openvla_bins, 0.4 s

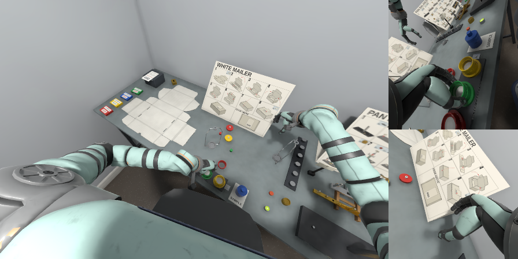R 403 -15 633, 2 58 82, 0 -82 58, 53, tips 13 6 105, 18 72 105, 3 71 105. L 61 196 615, 2 58 82, -93 31 -20, 35, tips 14 -14 104, 18 -62 105, 3 -62 105. Base. Head 17 52. Camera 656, -2 -58 -82

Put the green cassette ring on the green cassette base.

128 128 128 128 128 128 166 128 128 128 128 128 128 128 128 128 128 131 131 128 128 128 58 131 104 108 128 146 117 129 138 123 128 128 128 128 128
